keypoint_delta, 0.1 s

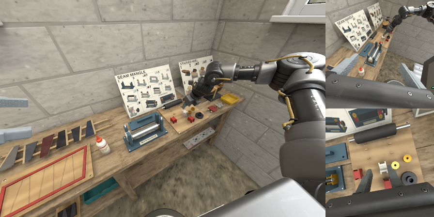R 155 448 556, -23 90 36, 85 0 53, 40. L -298 159 164, 60 51 62, 71 3 -71, 110. Base. Head -17 40. Camera 1376, 0 65 76, 100 0 0

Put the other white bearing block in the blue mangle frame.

R506515504501500501501500501 L499500500 B500500500 E499501
